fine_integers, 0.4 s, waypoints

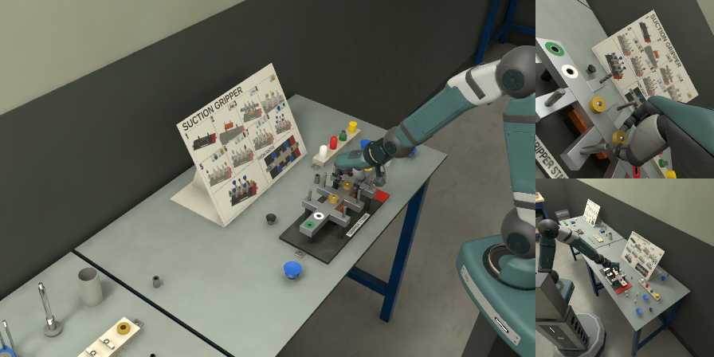R 268 -420 916, -15 -18 -97, 67 -74 3, 10, tips 12 29 124, 16 64 125, 6 44 63. Base. Camera 898 680 1906, -27 -74 -62, -95 31 5
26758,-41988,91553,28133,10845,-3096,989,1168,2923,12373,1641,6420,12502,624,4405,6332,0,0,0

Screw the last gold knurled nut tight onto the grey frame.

26501,-42060,91640,29767,7388,-539,0,2221,6525,10768,2258,2917,10803,626,4421,6325,14,0,9
